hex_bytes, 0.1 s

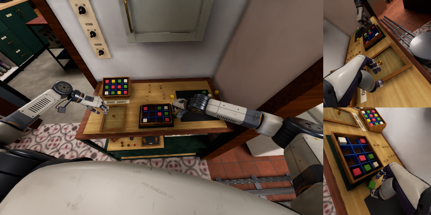R 97 583 373, 0 100 0, -59 0 81, 21, tips 15 22 125, 15 71 126, 7 43 74, -10 41 66, -21 39 59. L -379 574 373, 0 100 0, -99 0 -12, 25, tips 14 -27 124, 24 -67 125, 7 -67 126, -10 -40 66, -21 -39 60. Base. Camera 644, 0 81 58, 100 0 0

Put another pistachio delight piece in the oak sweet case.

7FB7FD83A800800800C93800800800800800800800800800800800800800800800800800800800800800BBB800800800800800800800800800800800800800800800800800800
